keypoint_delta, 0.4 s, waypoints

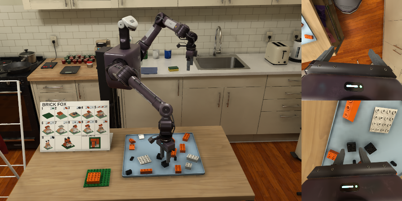R 64 939 1182, -1 100 -1, -53 0 85, 44. L 269 639 1833, 0 100 0, 31 0 95, 110. Base. Camera 993, -1 44 90, 100 2 0

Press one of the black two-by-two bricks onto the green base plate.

R499502499501499501501499501 L500500501499500499499500499 B500500501
